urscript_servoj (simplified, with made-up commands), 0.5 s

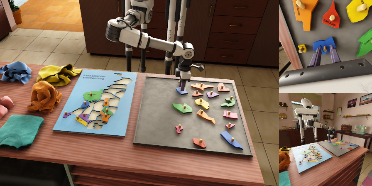R joints 2 99 -102 118 -88 76 -3, 486 355 819, 0 0 -100, 89 46 0, 28. Torso joints 603. Base. Camera 1524 566 1631, -70 -32 -64, -41 91 1
servoj([0.0330, 1.7238, -1.7783, 2.0526, -1.5324, 1.3182, -0.0482])
rq_move(189)
set_torso([0.603])
set_base([0.000, 0.000, 0.0000])

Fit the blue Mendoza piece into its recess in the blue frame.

servoj([0.0300, 1.7156, -1.7907, 2.0503, -1.5452, 1.3112, -0.0458])
rq_move(254)
